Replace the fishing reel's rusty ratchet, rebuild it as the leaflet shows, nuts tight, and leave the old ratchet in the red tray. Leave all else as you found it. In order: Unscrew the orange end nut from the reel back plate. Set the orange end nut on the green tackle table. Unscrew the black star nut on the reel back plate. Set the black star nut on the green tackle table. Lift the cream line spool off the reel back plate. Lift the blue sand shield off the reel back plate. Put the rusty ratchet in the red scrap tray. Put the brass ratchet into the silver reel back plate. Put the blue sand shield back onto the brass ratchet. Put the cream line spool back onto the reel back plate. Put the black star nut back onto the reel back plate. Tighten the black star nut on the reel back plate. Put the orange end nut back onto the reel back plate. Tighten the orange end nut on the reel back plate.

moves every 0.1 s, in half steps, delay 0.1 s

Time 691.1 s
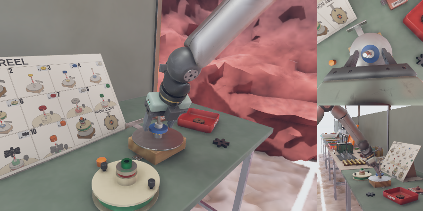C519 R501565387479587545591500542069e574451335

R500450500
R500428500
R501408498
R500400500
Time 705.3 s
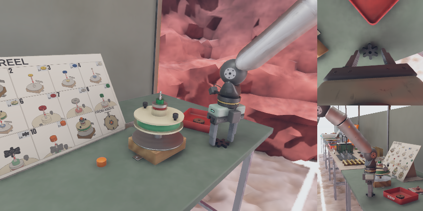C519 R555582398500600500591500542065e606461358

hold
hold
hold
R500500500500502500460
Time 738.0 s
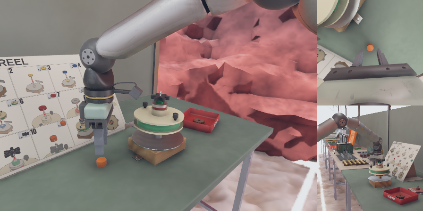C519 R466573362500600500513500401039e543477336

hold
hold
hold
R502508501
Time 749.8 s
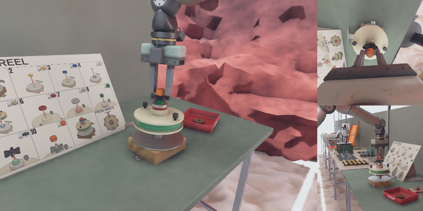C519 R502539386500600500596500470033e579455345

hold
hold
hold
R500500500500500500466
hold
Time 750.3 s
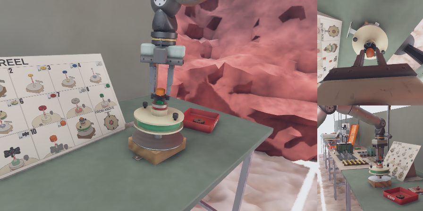C519 R502539386500600500598500479033e579455345

hold
hold
R500500500500524500500
R500500500500568500500
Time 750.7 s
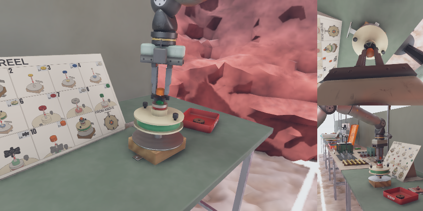C519 R502539386500600500597500477023e579455345

R500500500500596500500
R500500500500604500500
R500500500500604500500
R500500500500604500500
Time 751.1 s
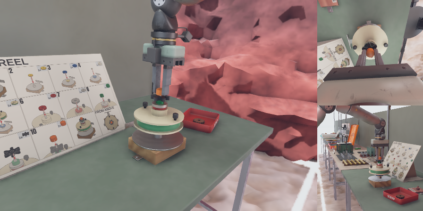C519 R502539386500600500558500418023e575453340

R500500500500604500500
R500500500500604500500
R500500500500604500500
R500500500500604500500
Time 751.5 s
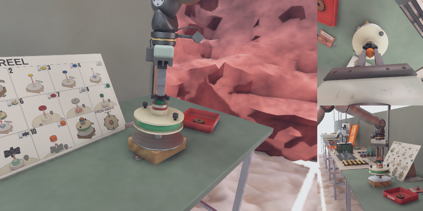C519 R502539385500600500482500402023e572452335

R500500500500606500500
R500500500500606500500
R500500500500604500500
R500500500500604500500
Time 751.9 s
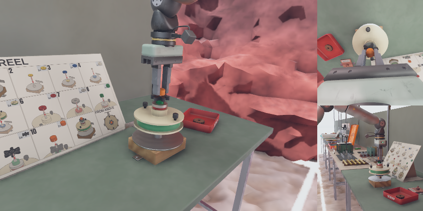C519 R502539385500600500416500445023e568451331

R500500500500604500500
R500500500500604500500e489500487
R500500500500604500500
R500500500500606500500
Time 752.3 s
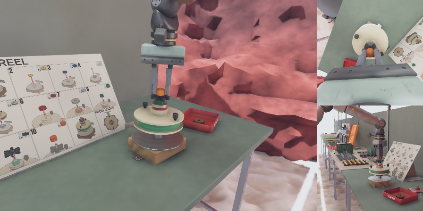C519 R502539385500600500402500522023e565451328

R500500500500604500500
R500500500500604500500
R500500500500606500500
R500500500500606500500
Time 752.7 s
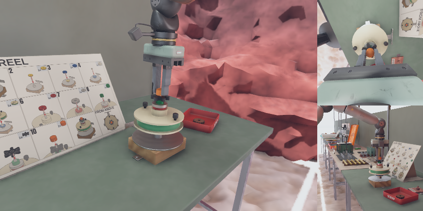C519 R502539385500600500448500586023e561452324

R500500500500604500500
R500500500500604500500
R500500500500604500500
R500500500500604500500
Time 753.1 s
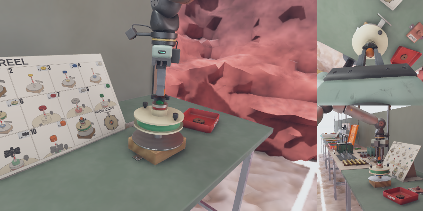C519 R502539386500600500526500596023e557452320

R500500500500580500500
R500500500500538500500
hold
hold
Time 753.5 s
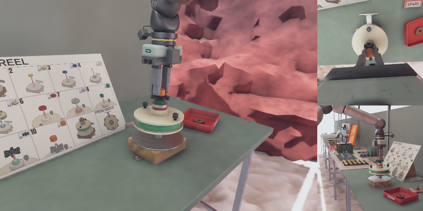C519 R502539386500600500567500574023e555453318

R500500500500500500510
hold
hold
hold
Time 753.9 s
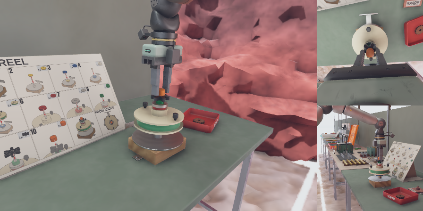C519 R502539386500600500567500574033e555453318

R500500500500492500500
R500500500500456500500
R500500500500416500500
R502500501500398500500
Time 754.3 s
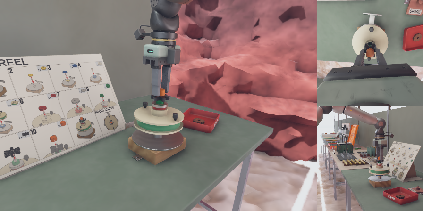C519 R502539386500600500539500592033e557453319

R500500500500396500500
R500500500500396500500
R500498500500394500500e522496522
R500500500500394500500
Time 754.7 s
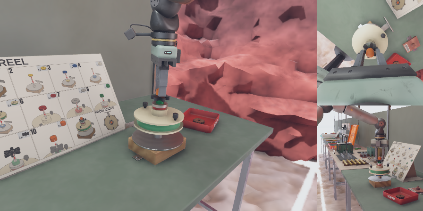C519 R502539385500600500460500592033e561452324

R500500500500396500500
R498500499500396500500
R500500500500396500500
R500500500500396500500
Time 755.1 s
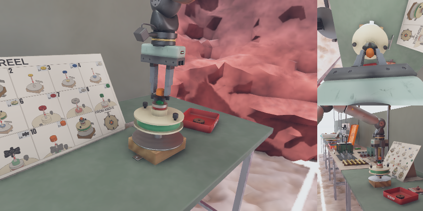C519 R502539385500600500406500535033e565451327

R500500500500396500500
R500500500500396500500
R500500500500396500500
R500500500498396499500
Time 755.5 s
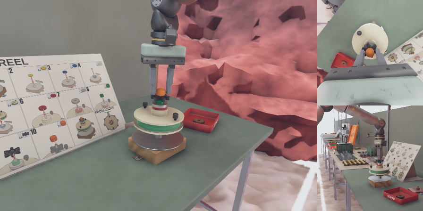C519 R502539385500600500410500457033e568451331

R502500501498396499500
R500500500500396500500
R500500500500394500500
R500502500500394500500
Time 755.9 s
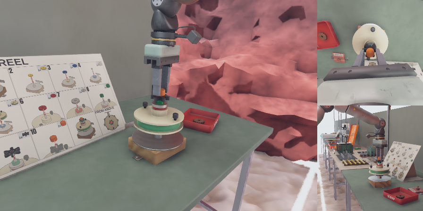C519 R502539385500600500469500405033e571452335

R500502500500396500500e519504523
R500500500500396500500
R500500500500396500500
R500500500500396500500
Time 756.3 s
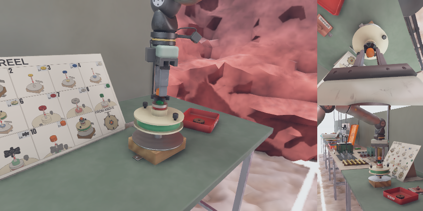C519 R502539386500600500547500412033e575453340

R500500500500396500500
R500500500500396500500
R500500500500402500500
R500500500500440500500
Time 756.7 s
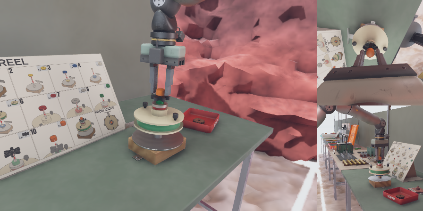C519 R502539386500600500596500470033e578455344

R500500500500480500500
hold
hold
R500500500500502500466
hold
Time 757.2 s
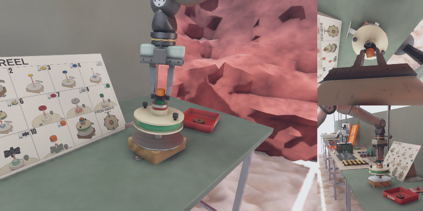C519 R502539386500600500598500479033e579455345

hold
hold
R500500500500506500500
R500500500500542500500
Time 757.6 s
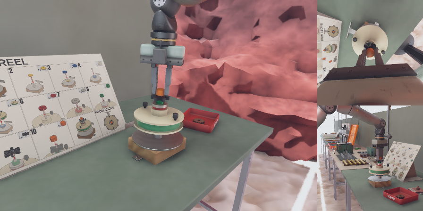C519 R502539385500600500598500478023e578455345

R500500500500582500500
R500500500500600500500
R500500500500602500500
R500500500500602500500
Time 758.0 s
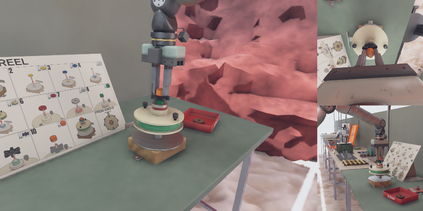C519 R502539385500600500567500426023e575453340

R500500500500602500500e490496485
R500500500500602500500
R500500500500602500500
R500500500500600500500
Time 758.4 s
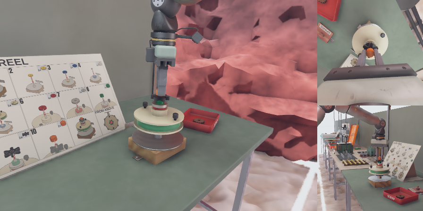C519 R502539385500600500495500400023e572452336

R500500500500600500500
R500500500500602500500
R500500500500604500500
R500500500501602498500
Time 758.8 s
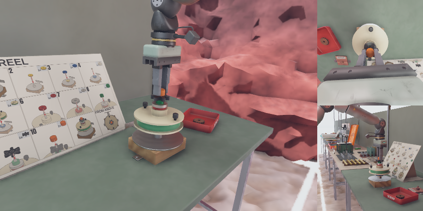C519 R502539386500600500426500433023e569452332

R500500500501602498500
R500500500500602500500
R500500500500602500500
R500500500500602500500
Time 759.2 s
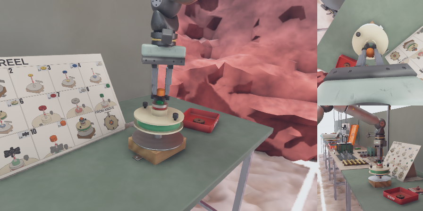C519 R502539386500600500400500505023e566451328

R500500500500602500500
R500500500500602500500
R500500500500602500500
R500500500500602500500
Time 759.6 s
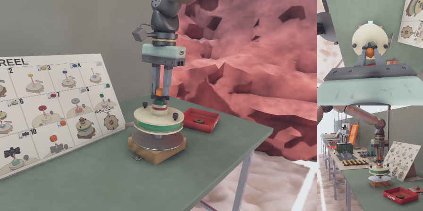C519 R502539386500600500433500574023e562451324

R500500500500602500500
R500500500500602500500
R500500500500596500500e489502491
R500500500500560500500
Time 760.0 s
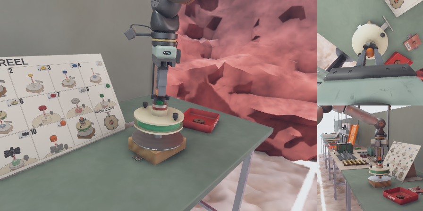C519 R502539385500600500503500600024e559452321

hold
R503500499500512500500
hold
R503500499500510500513
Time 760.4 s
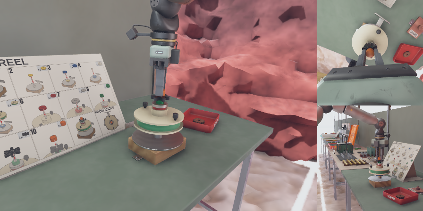C519 R502539386500600500516500599024e559452321

hold
R500500500
hold
hold
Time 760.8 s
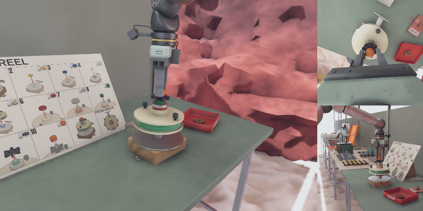C519 R502539385500600500520500598037e559452321

hold
R500488500
R500474500
R504452498
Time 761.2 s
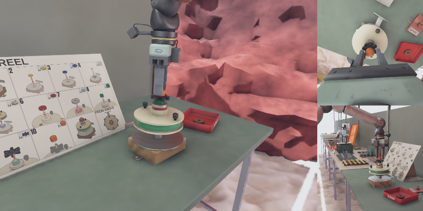C519 R502536386500600500521500598037e559451320

R507434492
R520426482
R533428471498500499540
R546446460498500499540
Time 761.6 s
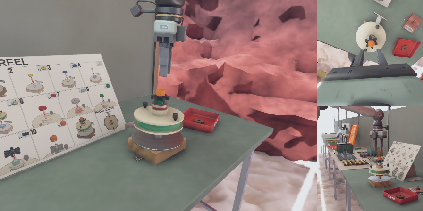C519 R506521382500600500521500598046e566445316

R548468456500500500534
R539486465
R524496479
R509500492
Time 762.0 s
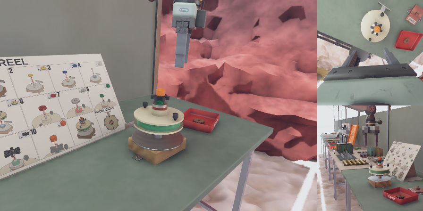C519 R514517374500600500521500598080e575439309

hold
hold
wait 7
R501500498
hold
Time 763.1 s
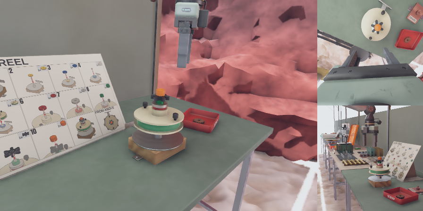C519 R515517374500600500521500598080e575439309

R500500500
hold
hold
hold
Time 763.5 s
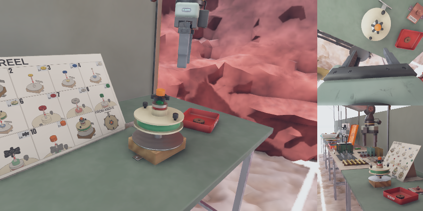C519 R515517374500600500521500598080e575439309

hold
hold
hold
hold
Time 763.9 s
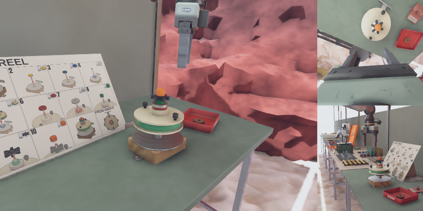C519 R515517374500600500521500598080e575439309

done
